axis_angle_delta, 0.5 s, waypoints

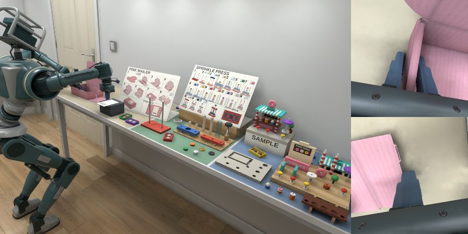R 492 -158 22, 0 1 -100, 4 -100 -1, 0. L 506 194 23, 64 2 -77, 4 -100 1, 20. Base. Camera -487 -1514 600, 74 55 -39, 62 -78 7

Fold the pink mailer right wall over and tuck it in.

right position: 0.1 2.6 3.2; rotation: 1.00 0.03 0.00 21.2
left position: 0.4 0.4 -1.5; rotation: 0.26 -0.92 0.29 1.5
base: 0.0 0.0 0.0
